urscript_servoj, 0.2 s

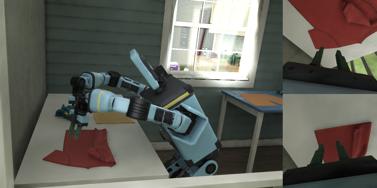R joints 144 27 -105 71 109 -90 132, 623 -193 928, 0 1 -100, -100 0 0, 37. L joints 149 25 -110 78 102 -77 84, 651 157 938, 26 1 -97, -55 83 -14, 37. Torso joints 291. Base. Camera 665 1451 1514, -26 -93 -26, -97 25 8
servoj([2.5156, 0.4766, -1.8263, 1.2461, 1.8976, -1.5780, 2.3064]) # right
rq_move(169) # right
servoj([2.5970, 0.4348, -1.9174, 1.3580, 1.7796, -1.3430, 1.4713]) # left
rq_move(169) # left
set_torso([0.291])
set_base([0.000, 0.000, 0.0000])

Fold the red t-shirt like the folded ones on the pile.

servoj([2.4927, 0.4647, -1.8317, 1.2144, 1.8857, -1.5617, 2.2859]) # right
servoj([2.5572, 0.4185, -1.9076, 1.3183, 1.7340, -1.2995, 1.3019]) # left
